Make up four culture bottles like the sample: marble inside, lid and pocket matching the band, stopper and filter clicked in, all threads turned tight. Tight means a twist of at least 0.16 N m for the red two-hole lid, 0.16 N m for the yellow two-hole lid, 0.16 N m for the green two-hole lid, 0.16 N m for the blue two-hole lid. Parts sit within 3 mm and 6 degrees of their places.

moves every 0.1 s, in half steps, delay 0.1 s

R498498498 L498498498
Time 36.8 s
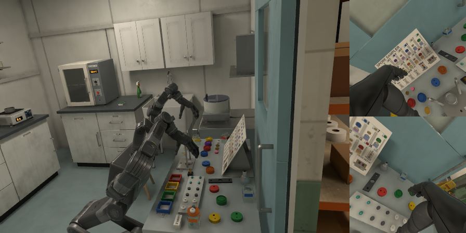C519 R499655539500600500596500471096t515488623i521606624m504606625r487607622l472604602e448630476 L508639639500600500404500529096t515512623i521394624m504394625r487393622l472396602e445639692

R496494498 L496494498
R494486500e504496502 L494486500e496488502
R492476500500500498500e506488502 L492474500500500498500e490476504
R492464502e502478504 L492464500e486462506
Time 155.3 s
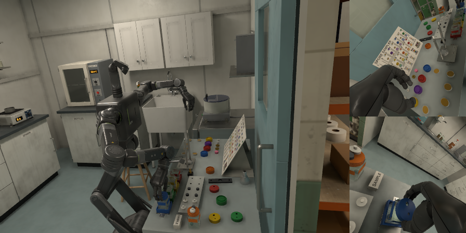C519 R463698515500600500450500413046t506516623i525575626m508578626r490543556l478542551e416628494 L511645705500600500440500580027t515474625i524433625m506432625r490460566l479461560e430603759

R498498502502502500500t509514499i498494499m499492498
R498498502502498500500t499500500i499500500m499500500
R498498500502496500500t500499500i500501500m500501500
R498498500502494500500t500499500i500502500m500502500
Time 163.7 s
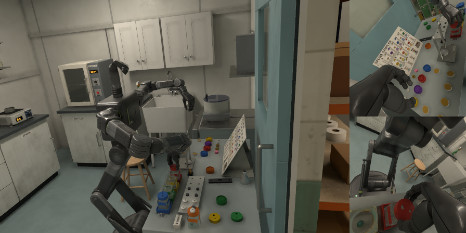C519 R478695580500600500440500580047t516513624i523574625m506575625r490543556l478541551e446624510 L511645706500600500440500580027t515474625i524433625m506432625r490460566l479461560e430603759

R500500500
hold
hold
R500500498500528500500
R500500498500558500500e463492467
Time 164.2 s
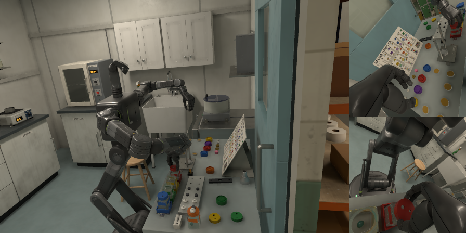C519 R478696580500600500441500581047t516513624i524574625m506575625r490543556l478541551e446624510 L511645706500600500440500580027t515474625i524433625m506432625r490460566l479461560e430603759

R500502498500590500500
R502502498500604500500t501533492
R502502498500602500500e447478461
R500502498500588500500
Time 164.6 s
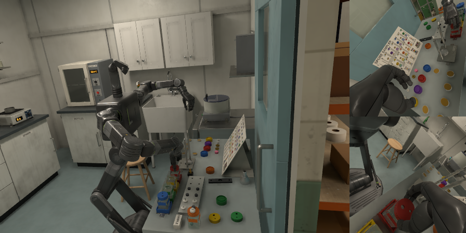C519 R479696580500600500498500600047t516513624i524574625m506575625r490543556l478541551e436622502 L511645706500600500440500580027t515474625i524433625m506432625r490460566l479461560e430603759

R500502498500578500500e464496479
R500502498502574500500e454534483
R500502500500574500500e446568489
R500502498500582500500e444590501
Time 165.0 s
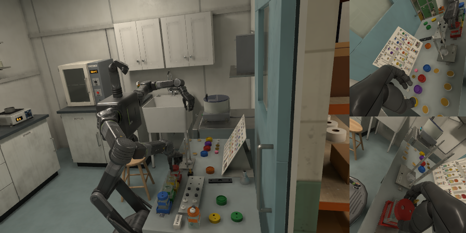C519 R479696580499600500549500587047t514513624i524574625m506575625r490543556l478541551e428622497 L511645706500600500440500580027t515474625i524433625m506432625r490460566l479461560e430603759

R502502496498590500500
R502502496498602500500
R504502496498614500500
R502502496500622500500
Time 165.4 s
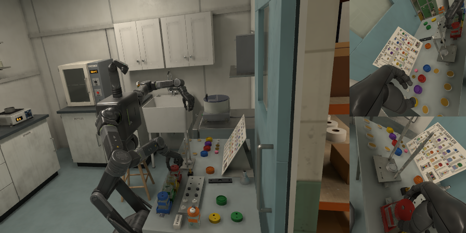C519 R479696580499600500591501541047t513513624i524574625m506575625r490543556l478541551e420638499 L511645706500600500440500580027t515474625i524433625m506432625r490460566l479461560e430603759

R502502496500624500500t505534492
R500502496498622500500e560580589
R500502496498620502500
R500500500498598502500e581516574
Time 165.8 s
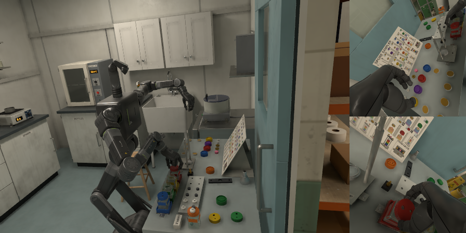C519 R479696579500600502592500460047t514513624i524574625m506575625r490543556l478541551e427655512 L511645706500600500440500580027t515474625i524433625m506432625r490460566l479461560e430603759

R498502500498568502500e603440536
R498502496496550502500e612396514
R498502492498536504500e578418514
R500500496498520504500e540458513
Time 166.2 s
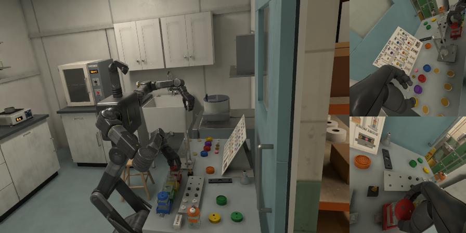C519 R479697579501600501564500423047t514513624i524574625m506575625r490543556l478541551e444648521 L511645706500600500440500580027t515474625i524433625m506432625r490460566l479461560e430603759

R498500498
R498500498500502502500
hold
hold
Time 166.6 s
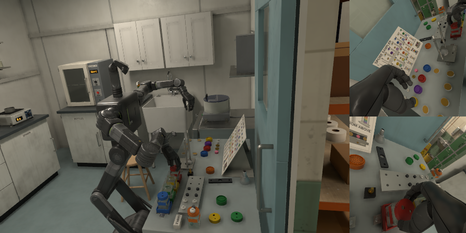C519 R479697579500600500559500420047t514513624i524574625m506575625r490543556l478541551e449643523 L511645706500600500440500580027t515474625i524433625m506432625r490460566l479461560e430603759

R500500500500498500500t503526496i499487498m500488497
R500500500500496500500t501509499i500496499m500496499e508486498
R500500498500496500500t500499500i500501500m500501500
Rt500499500i500501500m500501500
R500500498500498500500t500498500i500502500m500502500
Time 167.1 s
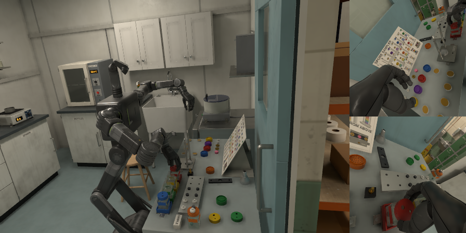C519 R479697579500600500561500421049t515512624i524575625m506576625r490543556l478541551e450641522 L511645706500600500440500580027t515474625i524433625m506432625r490460566l479461560e430603759

R500500500500494500500t500498500i500502500m500502500
R498500500500474500500t500496500i500507500m500506500r500499501l500499501
R496498500500450500500t500495500i500509500m500508500r500500503l501498503
R496498500502420500500t500497500r500499504l501498505e475448445
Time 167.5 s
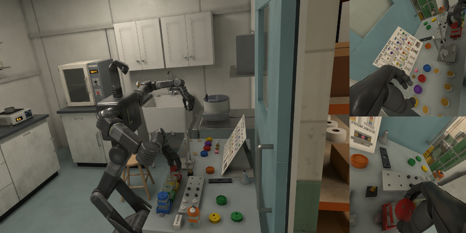C519 R479697579500600500566500425055t515509624i524579625m506579625r490543556l478541551e450640521 L511645706500600500440500580027t515474625i524433625m506432625r490460566l479461560e430603759

R498498500502398500500t500499500r500497505l501499503
R498498498500386500500t500501500r500498506l500500502e446426421
R498498498500382500500l500500502
R500498500502382500500r500501503e441422439
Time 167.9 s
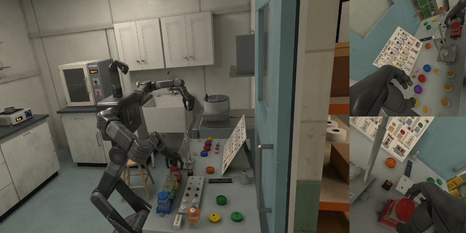C519 R479697580500600500598500479065t515506624i524586625m506586625r490540562l479539555e443629509 L511645706500600500440500580027t515474625i524433625m506432625r490460566l479461560e430603759

R500498500502382500500r500500502
R498498500502384500500l500500502e490404484
R498498500504392500500
R502496498504420500500
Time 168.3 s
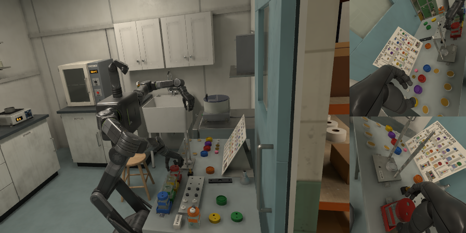C519 R478697580499600499583501556064t515507624i524586625m506586625r490540565l478539557e435613500 L511645706500600500440500580027t515474625i524433625m506432625r490460566l479461560e430603759

R506496496502454500500l501500501
R502498498500476500500l501500501
R500498498500484500500e522470522
R498500496500484500500e518472518
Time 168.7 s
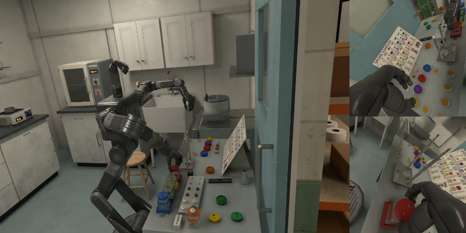C519 R479697580500600500554500584064t515507624i524586625m506586625r490540566l479539559e442597506 L512645706500600500440500580027t515474625i524433625m506432625r490460566l479461560e430603759

R498500496500484502500e518480520
R500500498500484500500e516482518
R502498498500484500500e506494506
R502498496500482500500e496506494
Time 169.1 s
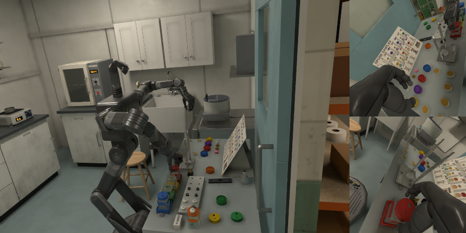C519 R478697580499600500544500590064t515507624i524586625m506586625r490540566l479539559e446593509 L511645706500600500440500580027t515474625i524433625m506432625r490460566l479461560e430603759

R498498500500482500500
R496500502502480500500
R498498498502482500500
R498500496500484500500
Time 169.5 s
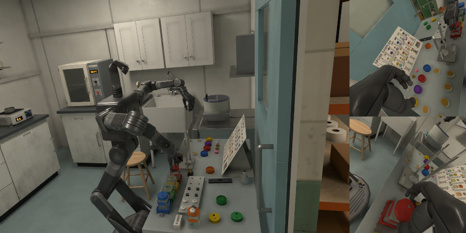C519 R479697580500600500533500594064t515507624i524586625m506586625r490540566l479539559e444597507 L511645706500600500440500580027t515474625i524433625m506432625r490460566l479461560e430603759

R500498498500478500500e484544484 Le500498500
R500500500500454500500e480576484
R498500498500430500500e490588494
R498500496502410500500
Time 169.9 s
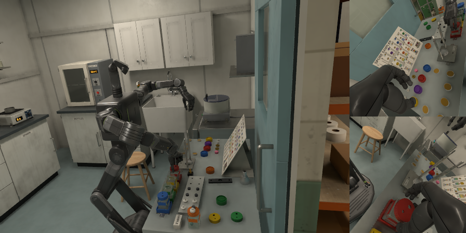C519 R479697580499600500515500599064t515507624i524586625m506586625r490540566l479539559e440607503 L511645706500600500440500580027t515474625i524433625m506432625r490460566l479461560e430603759

R498498498502396500500
R498498498502384500500e567520559
R498498500500382500500
R500498498500380500500e574498578
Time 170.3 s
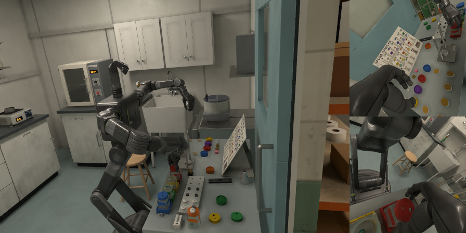C519 R478697580500600501449499586064t515507624i524586625m506586625r490540566l479539559e446618509 L511645706500600500440500580027t515474625i524433625m506432625r490460566l479461560e430603759

R498500498500382500500
R498500496500382498500e562490581
R498498494498382498500
R500498494498390498500
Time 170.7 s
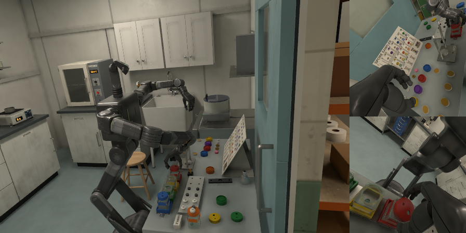C519 R478697580499600501403499522064t515507624i524586625m506586625r490540566l479539559e459618524 L512645706500600500440500580027t515474625i524433625m506432625r490460566l479461560e430603759

R498500496498406500500e529488551
R498500498498434500500
R500498498500466498500
hold
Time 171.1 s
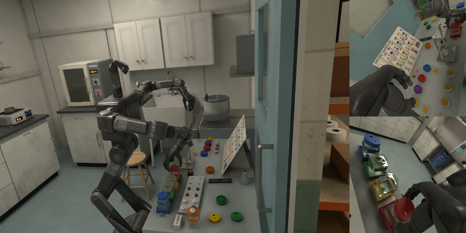C519 R478697580499600500409499460064t515507624i524586625m506586625r490540566l479539559e466615534 L512645706500600500440500580027t515474625i524433625m506432625r490460566l479461560e430603759

R498498496500500500500
hold
Rt500502500i500498500m500498500
R500500498498502500500t500505500i500495500m500495500
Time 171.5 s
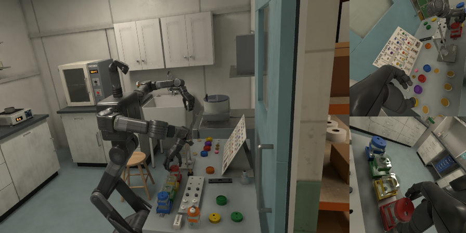C519 R478697580499600500411500455064t515507624i524586625m506586625r490540566l479539559e466615535 L511645706500600500440500580027t515474625i524433625m506432625r490460566l479461560e430603759

R500500496498504498500
Rt500505500i500495500m500495500
R498500496500502500500t500504500i500495500m500495500
Rt500504500i500495500m500495500
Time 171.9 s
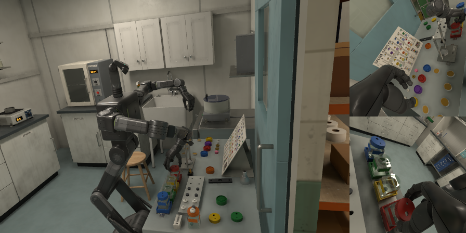C519 R478697579500600499410500457055t515511624i524581625m506581625r490540566l479539559e466615535 L512645706500600500440500580027t515474625i524433625m506432625r490460566l479461560e430603759

Rt500499500i500495500m500495500
Rt501505500i499498500m500498500
R500498498500504500500t501518498i499493499m500493498r500500498l500500498
R500498500500524500500t503531494i499488498m500489496r500500497
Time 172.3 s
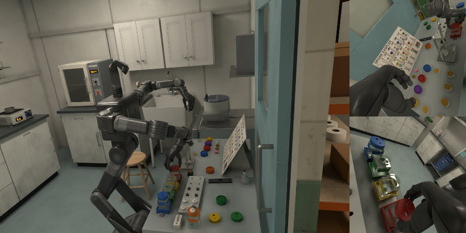C519 R478697579500600499410499457051t515511624i524577626m506577626r490540566l479539559e466615535 L511645706500600500440500580027t515474625i524433625m506432625r490460566l479461560e430603759

R498500500500552498500t503533492i499485497m500486495l501500497e488504478
R498500498500582498500t503533492i498483497m500483495r500500497
R498498498502604498500i498482496r500500497l501501498e465510441
R498500500502616500500l500500498
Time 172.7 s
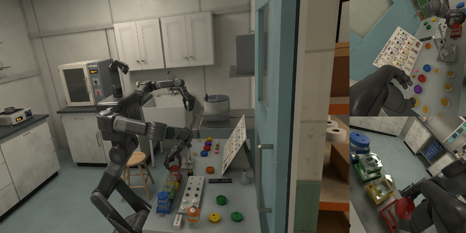C519 R478697579500600499401500487047t515515624i525577625m506577625r490540563l479539556e463616530 L512645706500600500440500580027t515474625i524433625m506432625r490460566l479461560e430603759

R498500500502616500500r500500497l500500498e445508427
R500500500500616500500l500500498
R500500500500618498500e432494425
R500500500500618498500r500501498l500501498
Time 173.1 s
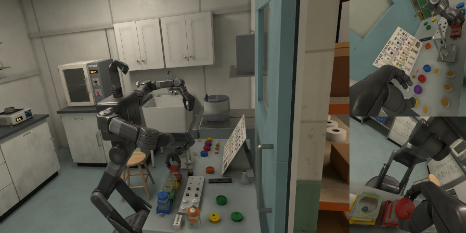C519 R478697579500600499422500562047t515515625i525577625m506577625r490540560l479540554e453618516 L511645706500600500440500580027t515474625i524433625m506432625r490460566l479461560e430602759

R500500498500616498500e429482437
R502500498502608498500
R502500498500596498500i497484497r500501498l500501499e459464467
R502500498500584500500e484446486
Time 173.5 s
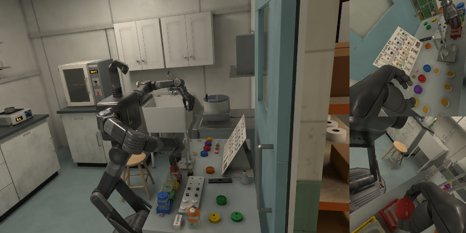C519 R478697579500600499489501599047t515515625i525576625m506577625r490541558l478541552e440615503 L511645706500600500440500580027t515474625i524433625m506432625r490460566l479461560e430603759

R502500498500568500500e496448494
R500500500502556500500r499502499l500501499e488484492
R498500500502554500500e468530481
R500500500500558500500
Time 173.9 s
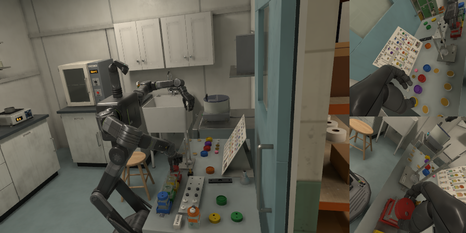C519 R478697580500600499537501593047t515515625i524577625m506577625r490542556l478542551e437608501 L511645706500600500440500580027t515474625i524433625m506432625r490460566l479461560e430603759

R502500498500568500500
R502500498498580500500
R502500496498594498500t505533492
R502500496498606498500
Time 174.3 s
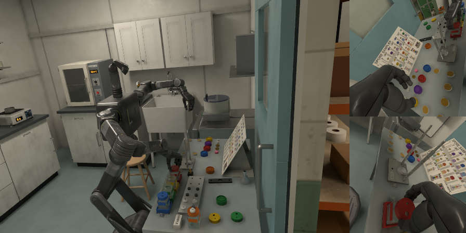C519 R478697580499600499574501567047t514515625i524577625m506577625r490543556l478542551e429621497 L511645706500600500440500580027t515474625i524433625m506432625r490460566l479461560e430603759

R502500496500616498500
R502500498500620498500e549582561
R502500498498620498500
R502500498498620500500e564580591
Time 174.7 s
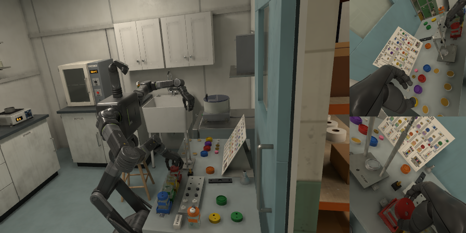C519 R479697579500600500600500499047t515515625i524577625m506577625r490543556l478542551e431637504 L511645706500600500440500580027t515474625i524433625m506432625r490460566l479461560e430603759

R500500496498612500500
R500500498498592502500e559526573
R498500498498568502500e577462550
R500498496498540500500e563446527
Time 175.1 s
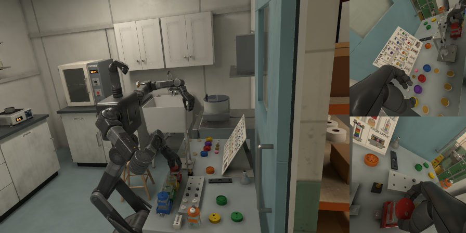C519 R479698579500600501573500431047t515515625i524577625m506577625r490543556l478542551e441650520 L511645706500600500440500580027t515474625i524433625m506432625r490460566l479461560e430603759

hold
R500500496498504502500
hold
hold
